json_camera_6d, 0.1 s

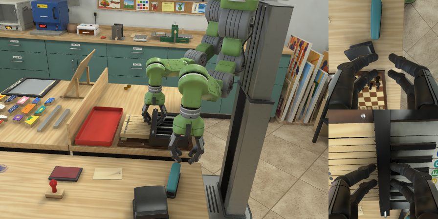R -48 51 1250, -4 89 45, 100 5 0, 26, tips 18 -21 146, 18 21 146, -18 22 146, -18 -21 146. L 66 147 846, -5 89 45, 99 10 -8, 18, tips 19 17 147, 18 -17 146, -18 -17 146, -18 17 146. Base. Camera 677, 6 -89 -45
{"right": {"position": [-0.048, 0.051, 1.250], "rotation": [0.026, -0.450, 0.893, 0.999, 0.051, -0.003], "gripper": 0.026, "thumb": [0.018, -0.021, 0.146], "index": [0.018, 0.021, 0.146], "middle": [-0.018, 0.022, 0.146], "ring": [-0.018, -0.021, 0.146]}, "left": {"position": [0.066, 0.147, 0.846], "rotation": [0.116, -0.439, 0.891, 0.992, 0.100, -0.080], "gripper": 0.018, "thumb": [0.019, 0.017, 0.147], "index": [0.018, -0.017, 0.146], "middle": [-0.018, -0.017, 0.146], "ring": [-0.018, 0.017, 0.146]}, "base": [0.000, 0.000, 0.000]}

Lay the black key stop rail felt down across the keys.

{"right": {"position": [-0.047, 0.046, 1.248], "rotation": [0.026, -0.450, 0.893, 0.999, 0.050, -0.004], "gripper": 0.027, "thumb": [0.018, -0.021, 0.146], "index": [0.018, 0.022, 0.146], "middle": [-0.018, 0.022, 0.146], "ring": [-0.018, -0.021, 0.146]}, "left": {"position": [0.066, 0.147, 0.846], "rotation": [0.116, -0.439, 0.891, 0.992, 0.101, -0.079], "gripper": 0.018, "thumb": [0.019, 0.018, 0.146], "index": [0.018, -0.018, 0.146], "middle": [-0.018, -0.017, 0.146], "ring": [-0.018, 0.018, 0.146]}, "base": [0.000, 0.000, 0.000]}
